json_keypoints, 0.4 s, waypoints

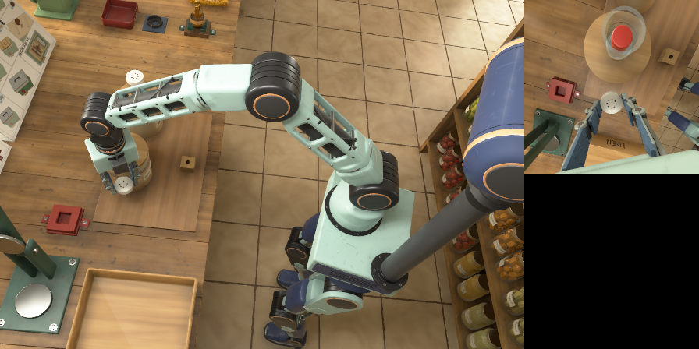R 603 111 153, 0 0 -100, -70 -71 0, 45. Base. Camera 235 551 1147, 4 -51 -86, -95 -28 12
{"arm": {"points": [602.6, 111.1, 272.8, 625.9, 133.7, 152.8, 580.4, 87.4, 152.8]}, "base": [0.0, 0.0, 0.000]}

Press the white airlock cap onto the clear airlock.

{"arm": {"points": [610.8, 93.8, 362.1, 629.8, 112.8, 241.9, 591.2, 73.6, 242.2]}, "base": [-0.2, 0.0, 0.000]}
